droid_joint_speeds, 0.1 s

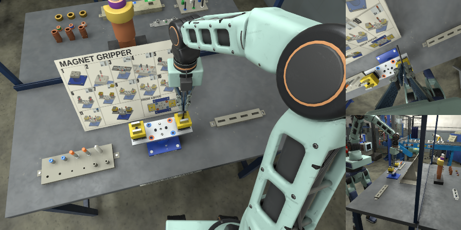R joints 12 29 34 104 -16 60 24, 453 115 184, -14 -1 -99, 8 -100 0, 3. Torso joints 430. Base. Camera 87 145 824, 46 1 -89, 1 -100 0

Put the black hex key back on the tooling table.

[0.07, -0.17, 0.01, -0.09, 0.15, 0.22, 0.01, 1.00, 0.001, 0.000, 0.000, 0.00]
